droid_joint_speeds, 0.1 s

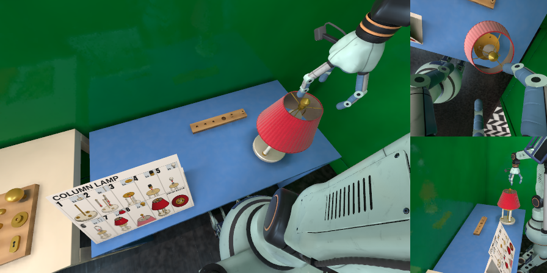R joints 45 -10 112 6 74 56, 244 -220 466, 0 1 -100, -20 -98 -1, 100, tips 0 -58 147, 50 29 146, -50 29 147. Torso joints 280. Base. Head -18 61. Camera 35 189 793, 46 -15 -87, -31 -95 0

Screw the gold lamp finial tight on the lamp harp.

done
